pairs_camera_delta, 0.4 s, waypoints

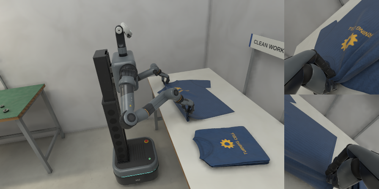R 334 124 1242, 18 84 51, 97 -23 2, 0, tips 15 38 123, 24 50 125, 6 51 124, -13 48 121. L 246 -113 1768, 13 85 51, -98 18 -4, 2, tips 12 -35 124, 24 -52 125, 6 -57 127, -13 -49 122. Base. Camera 1655, -11 -86 -51

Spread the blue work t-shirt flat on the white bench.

R: position x=-3 y=-1 z=-1 rotation rx=+0.0 ry=+0.1 rz=-0.2 thumb thumb_x=+6 thumb_y=+34 thumb_z=-18 index index_x=-2 index_y=-21 index_z=-11 middle middle_x=+0 middle_y=-10 middle_z=-6 ring ring_x=+0 ring_y=+0 ring_z=+0 | L: position x=-11 y=+4 z=+1 rotation rx=-0.2 ry=-0.9 rz=+1.1 grip=-2 thumb thumb_x=+10 thumb_y=-39 thumb_z=-19 index index_x=-2 index_y=+25 index_z=-12 middle middle_x=+0 middle_y=+17 middle_z=-8 ring ring_x=+1 ring_y=+2 ring_z=-1 | base forward=+0 left=+0 turn_left=+0.0
